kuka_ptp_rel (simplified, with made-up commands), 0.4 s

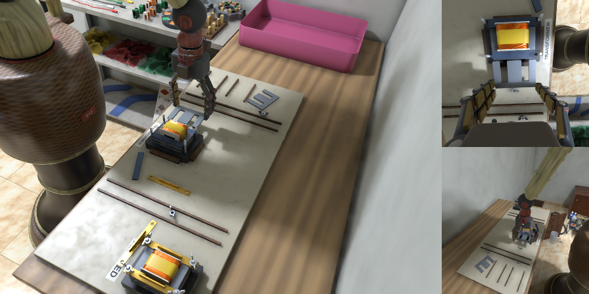R joints -13 17 35 102 0 26 103, 510 113 77, 0 0 -100, -100 0 0, 95. Torso joints 260. Base. Camera 875 -547 692, -26 64 -72, 91 41 4

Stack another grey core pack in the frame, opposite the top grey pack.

PTP_REL {A1 1.94, A2 -0.58, A3 0.43, A4 0.73, A5 -0.30, A6 -0.99, A7 -1.15}
GRIP(83.5)
